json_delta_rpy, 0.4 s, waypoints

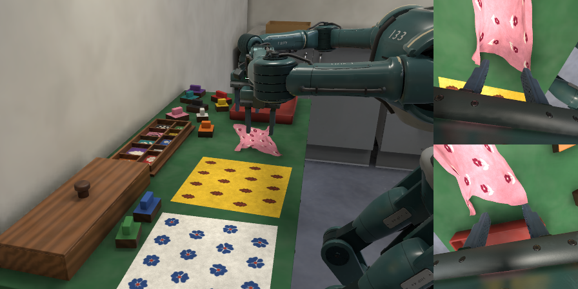R 494 -252 66, 1 0 -100, 100 1 1, 55. L 425 -71 65, -1 0 -100, -100 0 1, 55. Base. Camera 279 1020 490, 22 -89 -40, -97 -24 0

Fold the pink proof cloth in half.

{"right": {"position": {"x": -5.8, "y": 1.6, "z": 0.2}, "rotation": {"roll": -0.1, "pitch": 0.5, "yaw": 0.0}}, "left": {"position": {"x": 7.0, "y": -3.5, "z": 0.2}, "rotation": {"roll": -0.1, "pitch": -0.2, "yaw": 0.0}}}
